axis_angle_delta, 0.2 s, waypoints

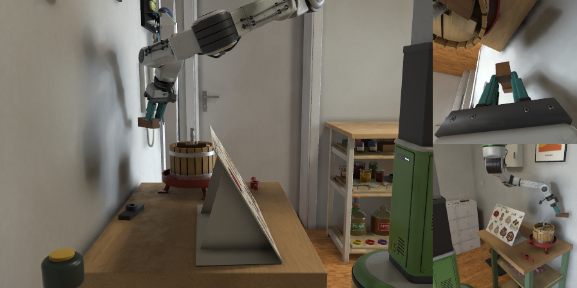R 818 -144 274, 34 -37 -87, 74 67 0, 29. Base. Camera 573 1255 410, 2 -99 -17, -100 -1 -1

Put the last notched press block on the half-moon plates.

position: -1.9 -1.2 3.2; rotation: 0.00 0.00 1.00 9.4; gripper: 0.0
base: 0.0 0.0 0.0
